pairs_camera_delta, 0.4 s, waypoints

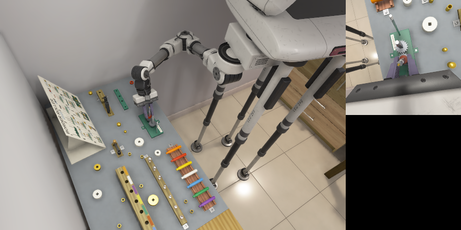R -120 -3 1216, 13 84 53, -86 36 -36, 21. Base. Camera 1056, 10 -58 -81

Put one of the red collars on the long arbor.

position x=-1 y=+5 z=+8 rotation rx=+0.1 ry=-0.1 rz=+0.0 grip=+15 | base forward=+0 left=+0 turn_left=+0.0
